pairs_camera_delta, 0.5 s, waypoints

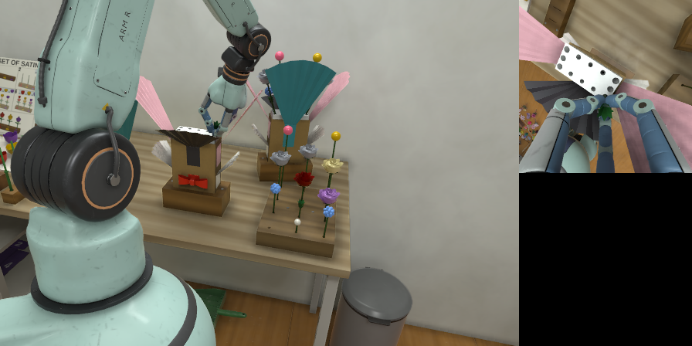R -112 -108 962, -35 73 58, 91 42 3, 0, tips 0 -9 144, 7 4 143, -6 3 143. Base. Camera 570, 7 -88 -47

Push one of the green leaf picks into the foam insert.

position x=-1 y=+1 z=+1 rotation rx=-0.1 ry=+0.0 rz=+0.0 grip=+11 thumb thumb_x=+0 thumb_y=-8 thumb_z=+1 index index_x=+6 index_y=+4 index_z=+1 middle middle_x=-7 middle_y=+4 middle_z=+1
